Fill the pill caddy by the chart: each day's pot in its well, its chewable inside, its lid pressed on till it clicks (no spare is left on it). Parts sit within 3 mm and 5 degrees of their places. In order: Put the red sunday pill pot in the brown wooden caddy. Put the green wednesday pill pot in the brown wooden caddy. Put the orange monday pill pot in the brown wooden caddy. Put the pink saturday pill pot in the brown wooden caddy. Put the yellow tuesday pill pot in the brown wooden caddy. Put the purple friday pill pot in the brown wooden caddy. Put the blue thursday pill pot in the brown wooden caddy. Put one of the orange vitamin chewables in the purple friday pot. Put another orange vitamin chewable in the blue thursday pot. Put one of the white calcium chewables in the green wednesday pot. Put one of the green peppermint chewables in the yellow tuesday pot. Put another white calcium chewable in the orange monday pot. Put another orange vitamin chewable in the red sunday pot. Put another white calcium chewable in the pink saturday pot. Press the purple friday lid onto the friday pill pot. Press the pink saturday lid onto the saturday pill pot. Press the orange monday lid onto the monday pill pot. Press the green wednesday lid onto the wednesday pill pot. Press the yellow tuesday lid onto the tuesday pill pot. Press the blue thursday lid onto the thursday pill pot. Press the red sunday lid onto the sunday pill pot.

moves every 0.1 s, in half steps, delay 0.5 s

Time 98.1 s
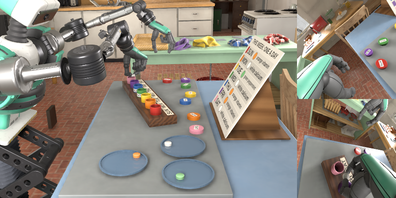C519 R478591576495600493561508578006t518532607i518561608m507545564r490541558l478541553e452555475 L510576631500600500401500512047t515484625i524422625m506422626r490460566l478461560e409553654

R502502502t500502499i500497498r500501500
R502504502t500501499i500499499
Rt500499500i500501500r500499500
R500500500t500498500i500501500r500499500
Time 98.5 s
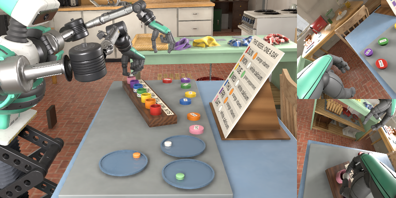C519 R476593581495600493561509579006t518532607i518561608m507545564r490541558l478541553e451554481 L510576631500600500401500512047t515484625i524422625m506422626r490460566l478461560e409553654

Rt500497500i500502500
R500496500t500496500i500504500m500500501r500500501l500500501
R505480494504500498500t499495501i499507500m500499505r500499504
R511462489508500495500t499496500m500500506l500500502
R517448485509500493500m500500506r500498503l501498503
